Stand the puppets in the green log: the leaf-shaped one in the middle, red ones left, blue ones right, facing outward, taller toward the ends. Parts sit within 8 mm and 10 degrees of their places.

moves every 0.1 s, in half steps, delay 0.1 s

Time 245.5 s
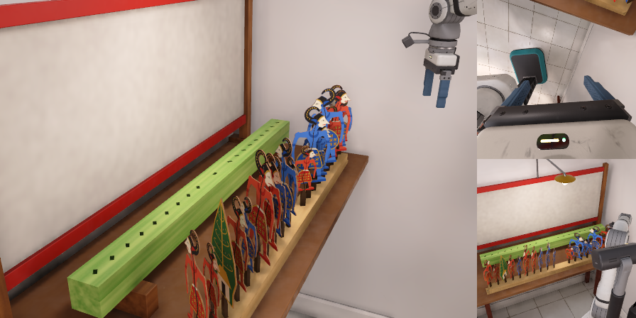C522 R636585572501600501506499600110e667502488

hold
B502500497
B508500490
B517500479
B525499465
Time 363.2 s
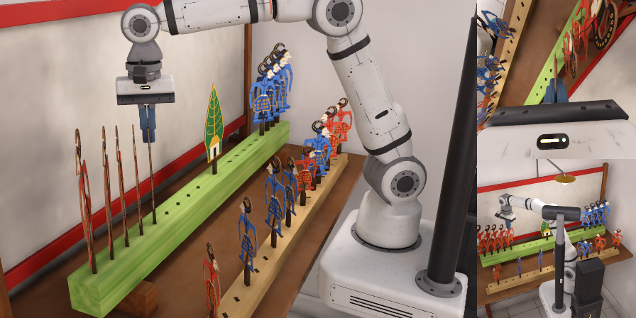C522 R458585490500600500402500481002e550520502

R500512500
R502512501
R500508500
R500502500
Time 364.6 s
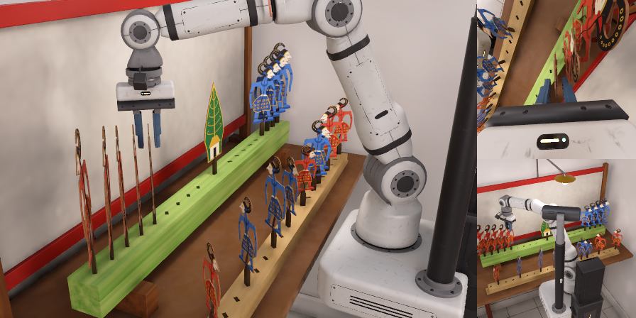C522 R458588490500600500402500481022e550520502

hold
hold
hold
R500498500
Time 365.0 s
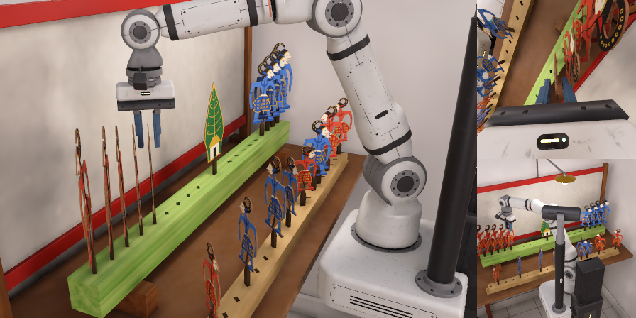C522 R458588490500600500402500481022e550520502

R500486500
R500470500
R500446500
R500428500
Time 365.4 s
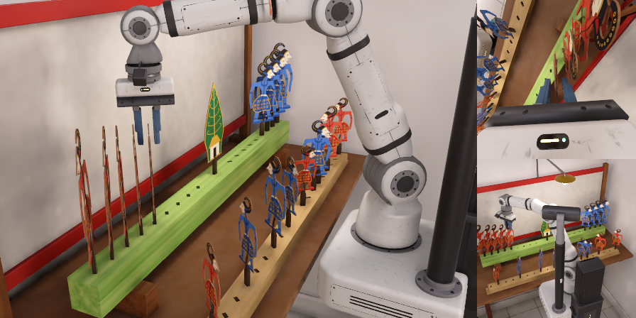C522 R458586490500600500402500481022e550520502

R503426499
R511438501500498500500
R533462504500494500500
R561484511500492500500
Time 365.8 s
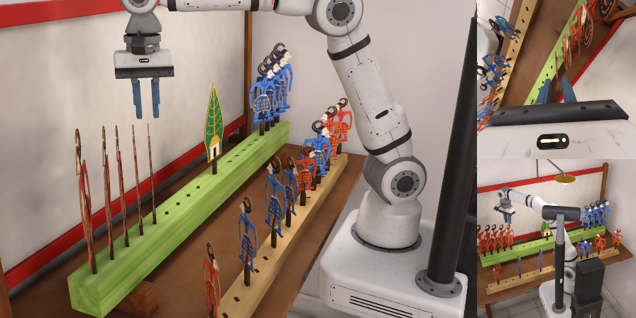C522 R458570490500600500402500481022e551520502

R587510516500490500500
R604530518500488500500
R611542518501488498500
R612546519501490498500
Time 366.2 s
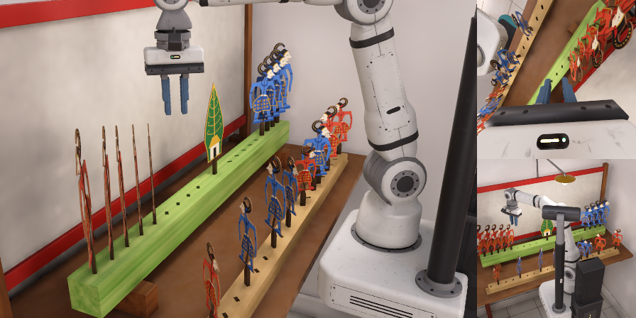C522 R475572493499600500404499473022e568513505

R612550521500490500500
R612552521500488500500
R612552519500488500500
R609552518501488498500
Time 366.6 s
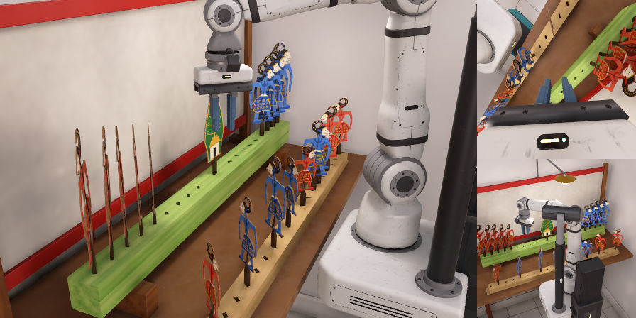C522 R499582497499600500406499466022e591510508

R600548518501490498500
R585540516501492498500
R561528511498494499500
R537518506498496499500
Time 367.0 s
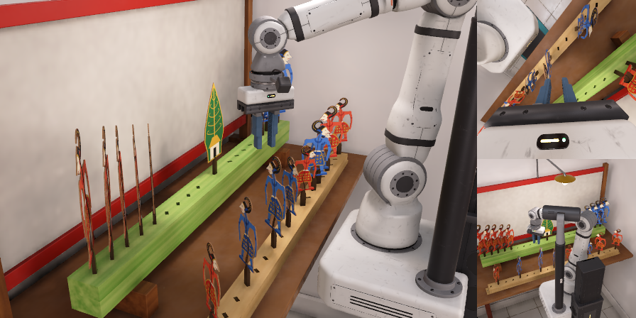C522 R520592501500600500409500459022e610511510

R516508503501498498500
R504502502
hold
hold
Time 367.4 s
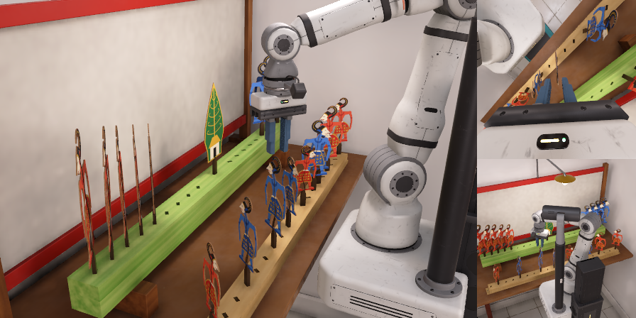C522 R525595502500600500410500457022e615512510

R500528500
R501558503
R499574502
R500568500
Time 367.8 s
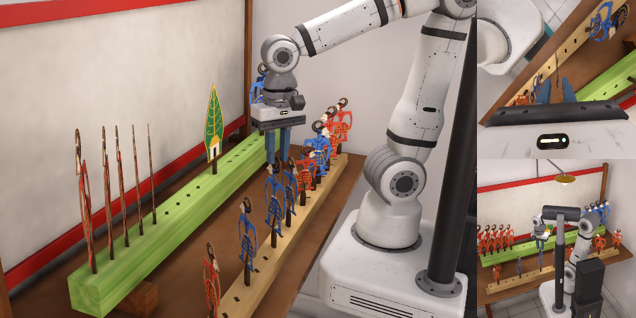C522 R525601502500600500410500457022e613512510

R500542500
hold
hold
hold
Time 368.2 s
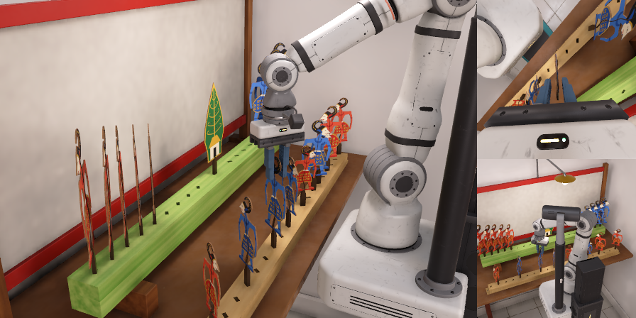C522 R525610502500600500410500457022e608511510

R500500500500500500478
hold
hold
hold
hold
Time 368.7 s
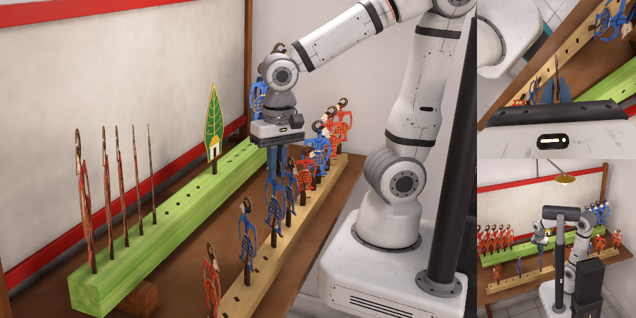C522 R525610502500600500410500457006e609511510

hold
R502496501
R500484500
R500468500
